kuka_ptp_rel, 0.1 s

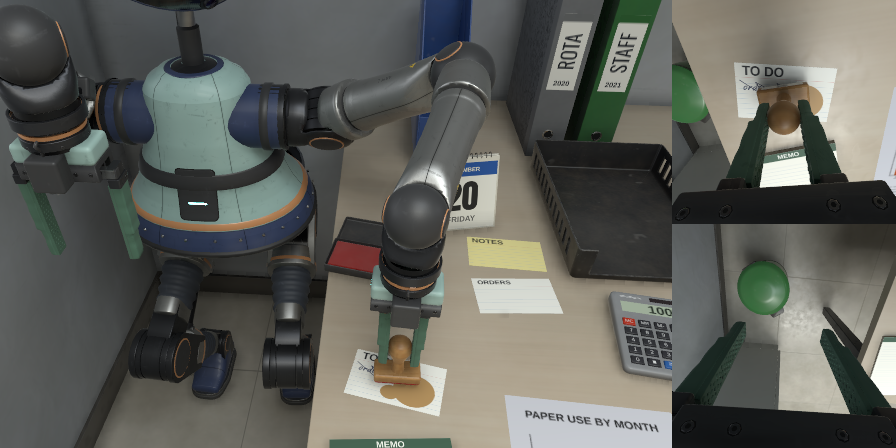R joints 134 -15 -135 28 -23 107 -145, 483 6 228, 0 0 -100, 0 100 0, 80. L joints -40 135 34 83 125 -81 14, 475 360 56, -1 0 -100, 6 100 0, 29. Torso joints 91. Camera 937 313 636, -78 -6 -62, -8 100 0

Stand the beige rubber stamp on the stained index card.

R: PTP_REL {A1 0.01, A2 0.03, A3 0.00, A4 0.05, A5 0.00, A6 -0.03, A7 0.00}
L: PTP_REL {A1 -0.25, A2 0.03, A3 0.00, A4 -0.09, A5 -0.05, A6 0.18, A7 -0.05}
L: GRIP(0.0)
